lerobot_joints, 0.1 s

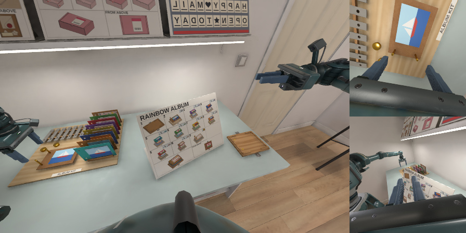R joints 95 60 -90 67 -5 84 -85, 519 -261 407, -2 100 -10, 100 2 1, 20. L joints 66 79 -75 55 -89 81 -96, 382 669 104, -1 -1 -100, -95 -32 1, 90. Torso joints 435. Base. Head 4 39. Camera 115 6 554, 78 5 -63, 7 -100 0
{"right_j1.pos": 94.6, "right_j2.pos": 59.6, "right_j3.pos": -90.1, "right_j4.pos": 66.8, "right_j5.pos": -5.5, "right_j6.pos": 84.3, "right_j7.pos": -85.4, "right_grip.pos": 18, "left_j1.pos": 66.4, "left_j2.pos": 78.8, "left_j3.pos": -75.5, "left_j4.pos": 54.7, "left_j5.pos": -88.5, "left_j6.pos": 81.2, "left_j7.pos": -96.3, "left_grip.pos": 82, "t1.pos": 434.6, "forward.pos": 0.0, "left.pos": 0.0, "turn_left.pos": 0.0, "pan.pos": 3.9, "tilt.pos": 39.0}

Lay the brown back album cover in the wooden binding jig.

{"right_j1.pos": 94.6, "right_j2.pos": 59.5, "right_j3.pos": -90.1, "right_j4.pos": 66.7, "right_j5.pos": -5.5, "right_j6.pos": 84.3, "right_j7.pos": -85.4, "right_grip.pos": 18, "left_j1.pos": 65.8, "left_j2.pos": 77.7, "left_j3.pos": -75.6, "left_j4.pos": 53.3, "left_j5.pos": -88.4, "left_j6.pos": 80.4, "left_j7.pos": -96.8, "left_grip.pos": 82, "t1.pos": 434.5, "forward.pos": 0.0, "left.pos": 0.0, "turn_left.pos": 0.0, "pan.pos": 3.9, "tilt.pos": 38.9}
